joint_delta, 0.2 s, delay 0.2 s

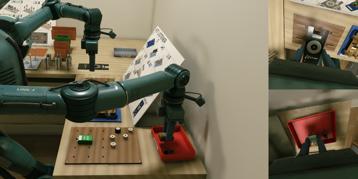R joints 91 8 -88 39 -90 92 -153, 627 -116 41, 0 0 -100, 7 -100 0, 25. L joints 116 67 -102 122 105 -95 54, 368 274 111, 0 0 -100, -1 -100 0, 57. Torso joints 283. Base. Camera 409 -849 584, 12 88 -46, 99 -9 7

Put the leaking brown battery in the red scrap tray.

R480501494503494478501475 L500500500500500500500494 B500500500
